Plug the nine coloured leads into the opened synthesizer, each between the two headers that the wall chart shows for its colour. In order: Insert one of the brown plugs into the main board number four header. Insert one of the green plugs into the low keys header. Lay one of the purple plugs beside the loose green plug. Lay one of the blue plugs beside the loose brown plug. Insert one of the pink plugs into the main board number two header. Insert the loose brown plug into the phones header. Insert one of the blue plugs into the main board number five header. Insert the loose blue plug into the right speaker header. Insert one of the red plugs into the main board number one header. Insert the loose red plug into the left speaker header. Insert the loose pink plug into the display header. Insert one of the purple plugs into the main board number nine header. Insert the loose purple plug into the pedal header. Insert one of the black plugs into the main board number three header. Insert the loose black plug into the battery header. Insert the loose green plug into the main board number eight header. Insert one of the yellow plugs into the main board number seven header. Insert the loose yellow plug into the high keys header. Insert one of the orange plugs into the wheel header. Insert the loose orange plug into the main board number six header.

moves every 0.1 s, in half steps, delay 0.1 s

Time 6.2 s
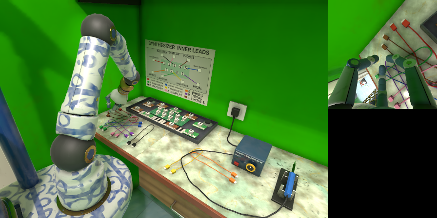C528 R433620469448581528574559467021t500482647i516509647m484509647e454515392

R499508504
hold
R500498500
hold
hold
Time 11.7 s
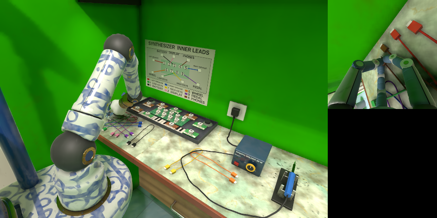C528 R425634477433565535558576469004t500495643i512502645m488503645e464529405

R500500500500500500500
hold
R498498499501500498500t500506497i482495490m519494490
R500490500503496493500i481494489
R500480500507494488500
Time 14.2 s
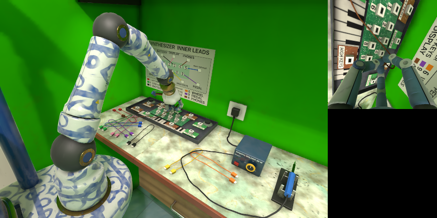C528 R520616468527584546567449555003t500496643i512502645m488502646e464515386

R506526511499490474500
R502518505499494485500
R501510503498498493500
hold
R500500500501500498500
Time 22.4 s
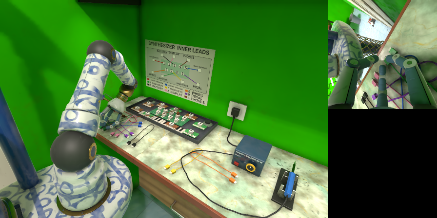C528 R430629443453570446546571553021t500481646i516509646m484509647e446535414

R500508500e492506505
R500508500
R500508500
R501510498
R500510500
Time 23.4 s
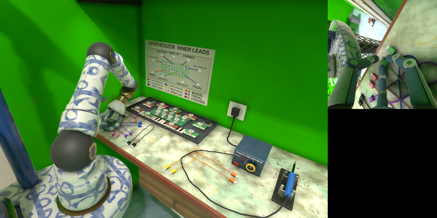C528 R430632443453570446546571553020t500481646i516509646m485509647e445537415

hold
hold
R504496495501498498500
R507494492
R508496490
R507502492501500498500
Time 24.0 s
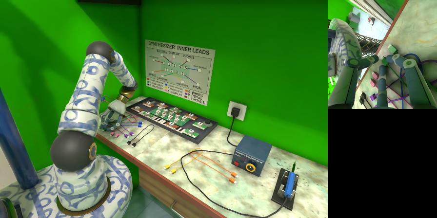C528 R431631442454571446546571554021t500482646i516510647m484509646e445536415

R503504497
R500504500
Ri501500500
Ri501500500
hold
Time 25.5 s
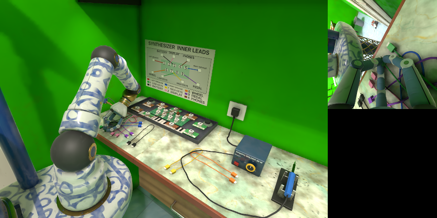C528 R432634442449565443543576549005t500493642i512502644m487502644e448540417

Rt500503498
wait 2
R499488497504500495500t500504498i483495491m517496491
R500472500510500491500
R502456505518498486500i482495490
R509446516524498482500
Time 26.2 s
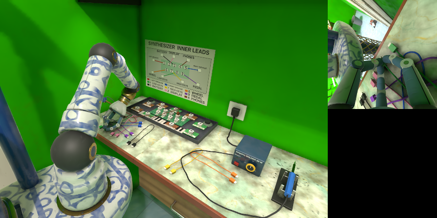C528 R432631442452569446546573551005t500494642i512502644m487502644e446537415

R522448543528500477500m518496490
R537456570532500472500
R550466592535498471500i482496490
R554474600535498471500
R557482601534500472500
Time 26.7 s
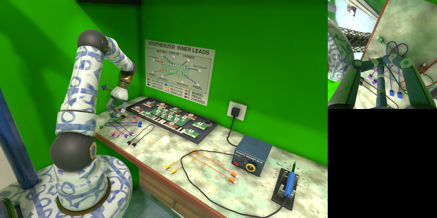C528 R440619457470590467558544568005t500494642i512502644m487502644e442526407

R562486601534500472500
R569488598535498471500
R578490588535498471500e492512510
R588492566538500469500t500503498
R591494535538500469500
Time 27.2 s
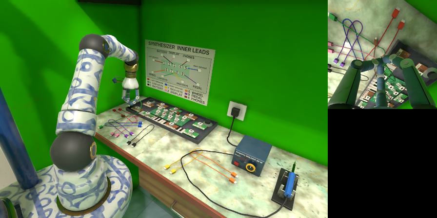C528 R459616484495600496564506577005t500494642i512502644m487502644e442530410

R577488483538500468500m518497490
R556488438536500467500i481496490
R534500423536498469500
R522522438532498472500
R514538469526500476500
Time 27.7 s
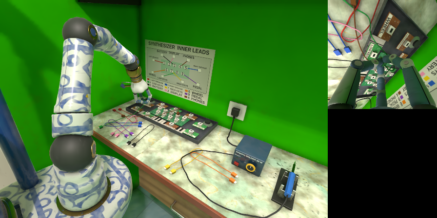C528 R477613479522593530559463572005t500494642i512502644m488502644e437516394

R507544492521500480500t500503499
R506536502514500486500
R504524501508500490500
R503512499m519497490
R500504500
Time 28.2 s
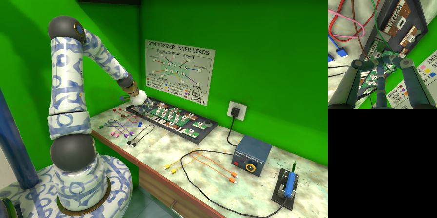C528 R480622476536582545551442564005t500494642i512502644m488502644e429517394

hold
Ri480497489
hold
hold
hold
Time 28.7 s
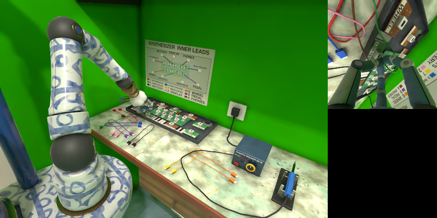C528 R480622477536581545551442564005t500494642i512503645m488502644e428517395

R500500500
hold
Rm519497490
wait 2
R500504500499500504500
R500508500497498507500
R502508501
R504506500t500502499m519498490
R502506501
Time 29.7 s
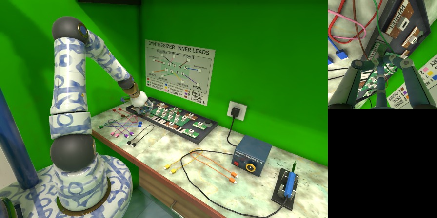C528 R480624477534583544552444565005t500494642i512503645m488502644e432517395

R500508500
R500510500
R500512500
hold
hold
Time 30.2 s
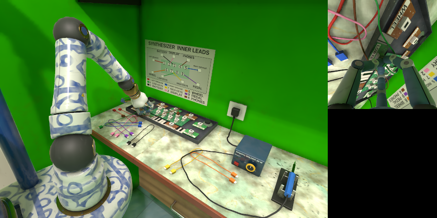C528 R480625477533583545552444565004t500495642i511504644m487504644e432518396

hold
R502514501t500503498i477493486m524494486
R502518501t500504498i476493485m524493485
R501518503m525493485
Rm524494486
hold
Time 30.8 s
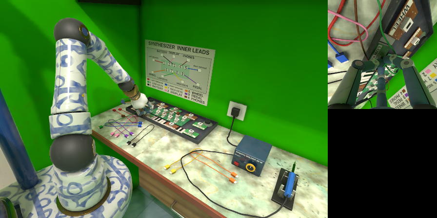C528 R480627477533583545552444565004t500496641i511504644m488504644e432518397

hold
R502504501t500501499i487496494m512497494
R500500500500500500500t500499500i499500500m501500500
Ri500501500m499500500
Rt500499500i501501500m499501500
Rt500498500i501501500m499501500
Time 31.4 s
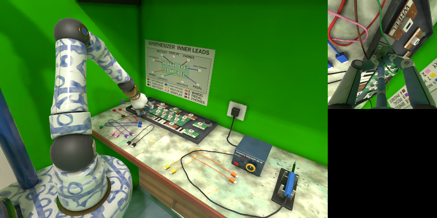C528 R480626477534583545552444564007t500494642i513504645m486504645e432518396

Rt500497500i502502499m499502499
Rt500497500m498502499
Rm498502500
Rm499501500
R499498497t500498501m501499501
R494490489m502499500
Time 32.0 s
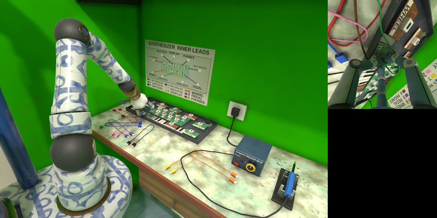C528 R480627477534583545552444565012t500492641i515506644m483506644e432518397

R491480479t500498501m502499500
R493472467t500494503i501502502m500502501
R500464461t500492504i502503502m499503502
R500454472493496495500t500493503m498504502
R497446486484488492500t500495502i501502501
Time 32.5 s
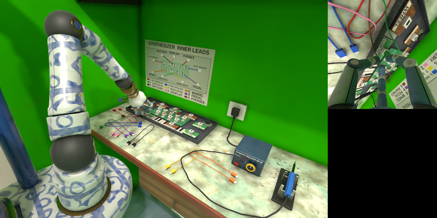C528 R479620469534583545552444565019t500484645i516508646m484507646e431513389

R491434490472480489500
R487430484464474488500t500498501
R479446477456468487500
R472472472451464488500
R469496469450464489500
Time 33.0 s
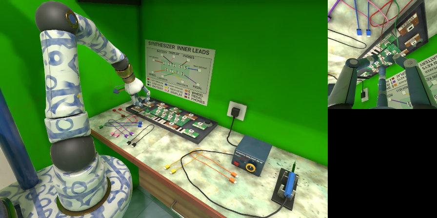C528 R475605464534590526528463589023t500480647i517510646m483509646e432508380

R471508465450464489500
R469512464450462491500
R468514466448462495500
R469516464449462499500t500504498i495497498m505497498
R469516464448462501500t500502500i499500500m501500500
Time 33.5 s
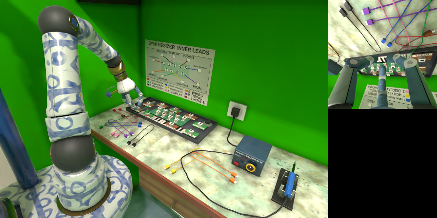C528 R467607454537593496493506600023t500480647i517510646m483509646e430511384

R469518464449462504500t500505498i494497497m506497497
R470522467450464507500t500509496i489494494m511494494
R476528474450466507500t500499501i502501501m498501501
R482538480454468508500
R489546489462474509500t500494503
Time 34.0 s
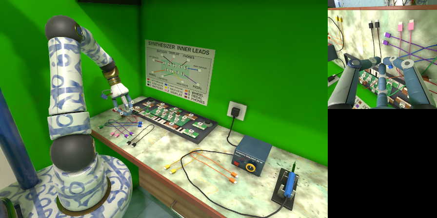C528 R460613444539586468461547579010t500486645i511506644m489506644e428517393

R495546496469480507500
R498536499479486505500e491532535
R500522500488492504500e492522521
R501510498
hold
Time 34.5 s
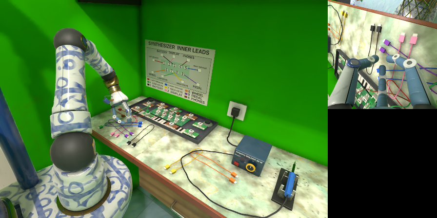C528 R458622443540580455448560561021t500482647i516509646m484509646e426526404

R500500500500500500500
hold
hold
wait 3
R511506487500498500500
R521514474500496500500
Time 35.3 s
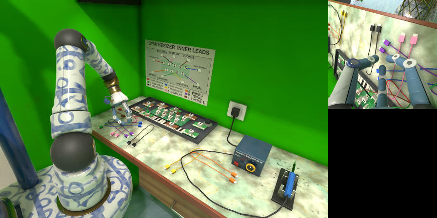C528 R459622443540580455448560560021t500482647i516509646m484509646e426526404

R526520467500496500500
R526524467500496500500
R520524476499496502500
R512520485
R504512495500498500500
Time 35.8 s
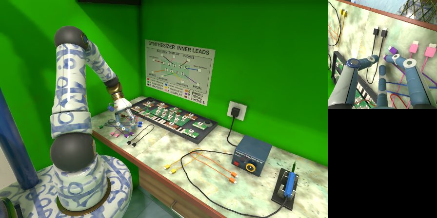C528 R465627436541580456445560558021t500482647i516509646m484509646e428524403

hold
R500500500
hold
hold
R500502500
R500506500
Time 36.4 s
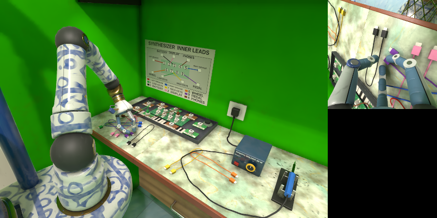C528 R465629435541580457445560558021t500482647i516509646m484509646e428524403

R500510500
R500510500
R500508500
R500498500
hold
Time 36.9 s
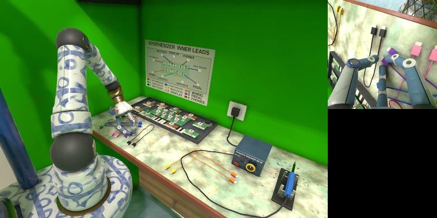C528 R465631435541580456445560558019t500482647i515507645m484509646e428525404

Ri501502501
hold
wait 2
R502500501500504500500
R502500501500506500500
R505502504
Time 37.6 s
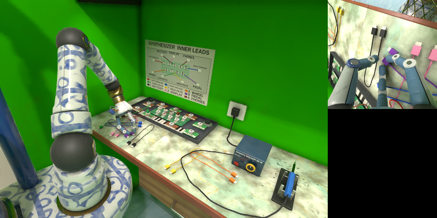C528 R465630435541580456445560558021t500482647i516509646m484509646e428525404

R506506507499502497500
R506506507491500490500
R503504508484500485500
R502504507481500482500
R502504507481500482500
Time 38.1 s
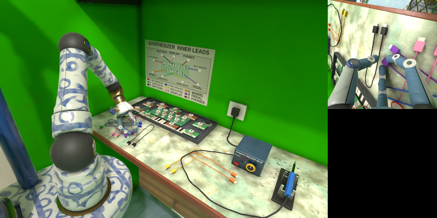C528 R466631437545575451450567555021t500482647i516510647m484509646e426530408

R501506503487500489500
R500506500i500499500
hold
Ri500501501
Ri501502501m500502501
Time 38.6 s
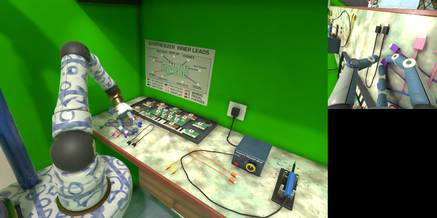C528 R467632437551566444456576549020t500482647i515508646m484508646e424537413

Ri501503501
R501502498500498500500m500503501
R501500498500492500500m500503501
R498500499500486500500t500503500i498501501m502501501
R496502499500484500500t500505500i496499501m504499501
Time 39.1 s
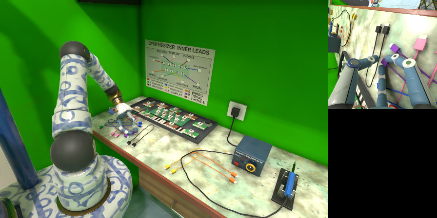C528 R467632437552565445455576548020t500482647i515508646m484508646e423536412

R498506499500484500500t500505500i496498500m505498500
R498508499499490502500t500501499i498500499m503500499
R500508500t500504497i493498496m508498496
Rt500508495i487495492m514496492
Rt500511494i483494490m517494490
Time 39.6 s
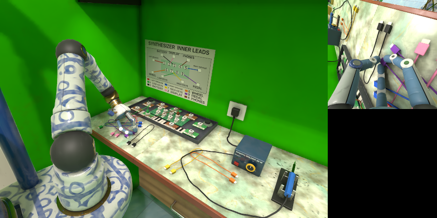C528 R466633438557565450450576542011t500487646i513504646m487503646e422535411

hold
Rt500504498
Rm517496491
hold
hold
R499488502500506500500i483495491m518496490
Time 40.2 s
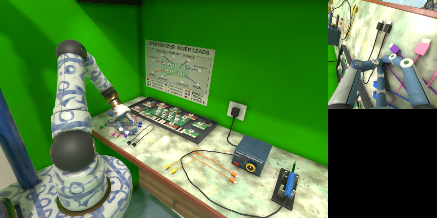C528 R466633438557565451450576543005t500494642i512502644m488502645e422535411

R497474503500516500500t500504498
R493464508500526500500i482495490
R487462512500536500500
R476472517500544500500
R466482521500550500500i482496490
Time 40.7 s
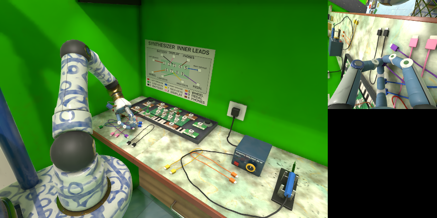C528 R463625439545566440461575553005t500494642i512502644m488502645e424535412

R460492525500552500500
R458498525497552501500m519496490
R456502526497552501500t500503498
R454504525499552502500m519497490
R453504522499554502500
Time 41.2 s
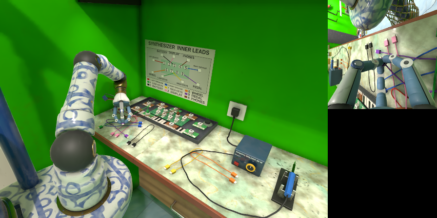C528 R451624446513566425490576565005t500494642i512502644m488502645e430546420

R453504522500554500500e518528515
R453504522500552500500e513520510
R450504519499552502500e516510504
R449502517499554502500t500503499e515498499
R449502517501554503500i481496490e510486495
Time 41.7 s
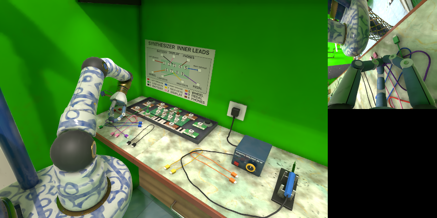C528 R437625452477566428521576562004t500494642i512502644m488502645e435552424

R447500514502554501500
R446500511500554500500
R445502509500554500500
R447504510501552503500
R452508507502552501500
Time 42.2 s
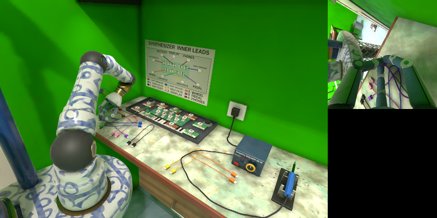C528 R422626456446566447547575546004t500494642i512503644m488502645e436546421

R459514506500550500500m520497490
R471522502500542500500
R485528501500536500500
R494528500502526501500m520497489e496494494
R498520499502516501500t500502499i486496493m515498492
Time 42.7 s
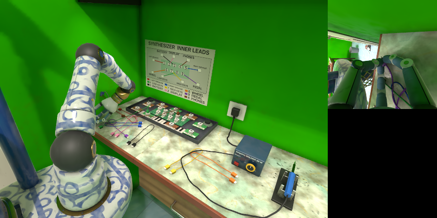C528 R413631457430565472561576524004t500494642i512503645m488502645e435538416

R501510498t500501500i495499498m505499498
Rt500499500i500501500m499500500
R500496500t500499500i501501500m499501500
R500494500t500500499i499500500m501500500
R500492500t500499500i500500499m501500500
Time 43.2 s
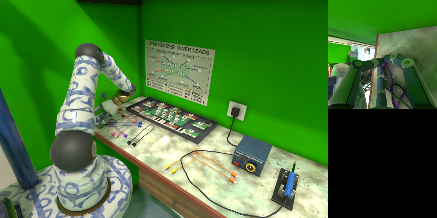C528 R413632458428565476562576522008t500493642i514504645m486503645e435538416

R501490498t500496500i502501499m498502499
R501482498i504502499m497503499
R500478500t500497500m497503499
R500484500t500496502i501502501m498502501
R500494500t500493503i500503502m499503502
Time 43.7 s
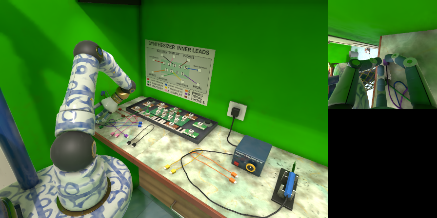C528 R413629457429566476562575522015t500490642i517505644m483505645e435536414

Rt500493503i500503502m500503502
Rt500494502i500503501m500503501
R500498500
R502488501505496498500t500498501
R504476501512490496500i501501500m500501500
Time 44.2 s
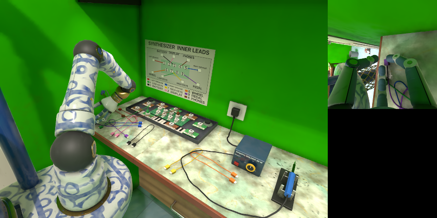C528 R413628457429566476562575523023t500481646i517509646m482509647e435536414

R506462500520480493500
R510452502527472491500
R516446504533462487500
R523448502535454486500
R528458500534450485500
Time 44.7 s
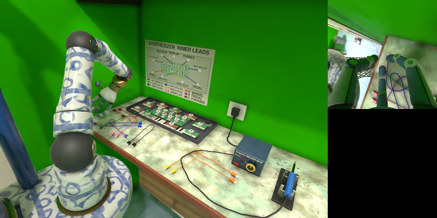C528 R417617458441577476558561554024t500480646i518510646m483510647e433528407

R533470498532448484500e490478477
R536482497529448486500e489482479
R536490497527446485500
R538494495526446482500
R539496494526446482500
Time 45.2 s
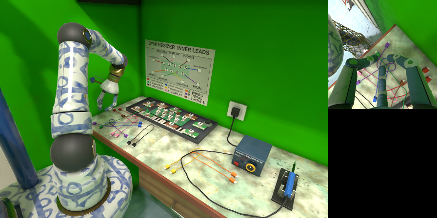C528 R427611457464591477528534590024t500480646i518510646m483510647e432521400

R540496492524444483500
R541498494520444482500
R541498494516444481500
R541498494514442480500t500501500i498499500m502499500
R542498492510440480500t500503499i496498498m505497498
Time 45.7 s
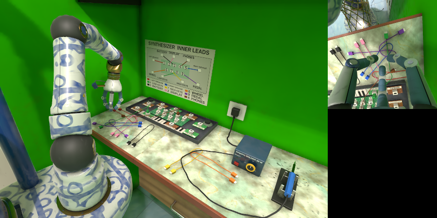C528 R439611456490598484480514597024t500480646i518510646m483510647e431516394

R539498494508442479500t500501500i499500500m501499500
R539500494504442478500t500504499i496498498m505497498
R540500492502442477500t500508497i490495496m510495495e488492482
R542500492499442476500t500499501i501500501m499501501
R539500494497442475500m495503502
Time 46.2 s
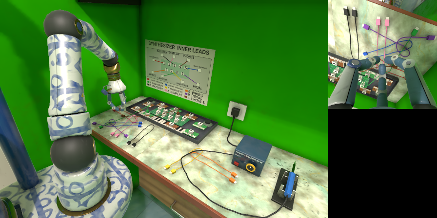C528 R450610454516598490434518573008t500487644i510506644m491505643e431513388

R536504495496444473500t500495502
R534506494496444473500
R531512493493444474500
R526518493489444472500
R517528496487448473500
